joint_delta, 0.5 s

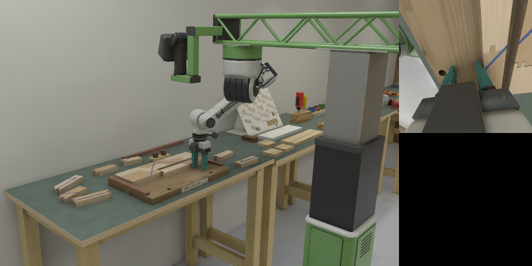R joints 72 94 -133 136 59 -58 -19, 647 -114 48, 0 1 -100, 100 3 0, 47. Torso joints 501. Base. Camera -568 1139 677, 67 -69 -26, -72 -70 1

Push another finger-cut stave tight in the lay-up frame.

R484506516455544515460500 B500500500
